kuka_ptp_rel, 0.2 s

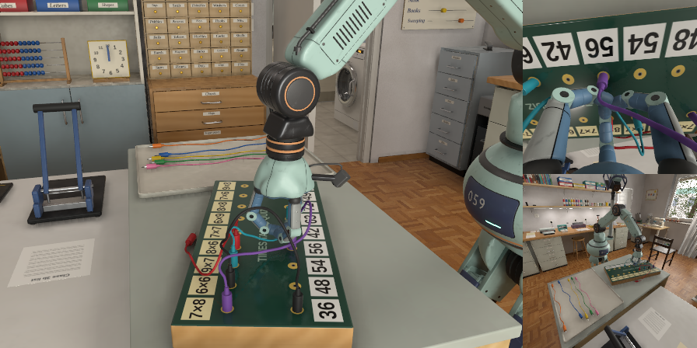R joints -8 45 85 -2 43 -29, 561 81 63, 2 -1 -100, 78 63 0, 0, tips 0 -4 128, -1 7 127, -10 -2 130. Torso joints 302. Base. Camera 760 699 436, -24 -90 -37, -97 26 0

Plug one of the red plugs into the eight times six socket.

PTP_REL {A1 -0.50, A2 -1.32, A3 2.74, A4 0.22, A5 -1.70, A6 -0.68}
GRIP(4.6)
SET_base({forward 0.3, left -0.2, turn_left -0.07})
